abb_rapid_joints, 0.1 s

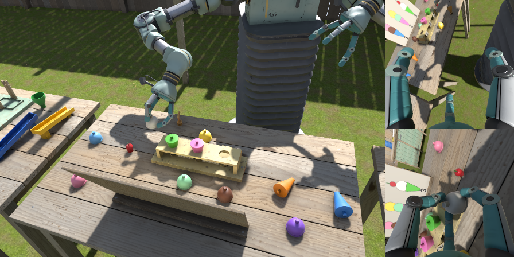R joints 32 74 -48 116 44 -87 -69, 510 -526 102, 64 -46 -61, -49 36 -79, 40, tips 0 -18 145, 29 15 146, -29 15 146. L joints 51 43 -23 144 -122 106 -108, 356 96 268, 21 -71 -68, -94 -33 5, 142, tips 0 82 147, 71 -41 147, -71 -41 147. Torso joints 320. Base. Camera 1276 -305 732, -75 -7 -66, -3 100 -8
T_ROB_R: MoveAbsJ [32.3,74.1,-48.3,116.3,43.6,-86.6,-68.6], vmax, fine, tool0;
T_ROB_R: g_MoveTo 39.8;
T_ROB_R: Set_thumb [0.0,-17.9,144.9];
T_ROB_R: Set_index [29.5,14.6,146.3];
T_ROB_R: Set_middle [-29.4,14.9,146.1];
T_ROB_L: MoveAbsJ [50.5,43.2,-22.8,143.6,-122.0,106.0,-108.5], vmax, fine, tool0;
T_ROB_L: g_MoveTo 142.1;
T_ROB_L: Set_thumb [0.0,82.0,146.6];
T_ROB_L: Set_index [71.1,-41.0,146.5];
T_ROB_L: Set_middle [-71.1,-41.0,146.5];
Set_torso [319.7];
Set_base [0.0,0.0,0.0];

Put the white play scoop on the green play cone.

T_ROB_R: MoveAbsJ [41.2,63.8,-47.2,113.6,50.6,-99.9,-71.0], vmax, fine, tool0;
T_ROB_R: g_MoveTo 25.2;
T_ROB_R: Set_thumb [0.0,-14.1,142.6];
T_ROB_R: Set_index [16.9,10.7,142.7];
T_ROB_R: Set_middle [-17.7,10.6,142.5];
T_ROB_L: MoveAbsJ [50.5,43.3,-22.8,143.6,-122.0,106.0,-108.5], vmax, fine, tool0;
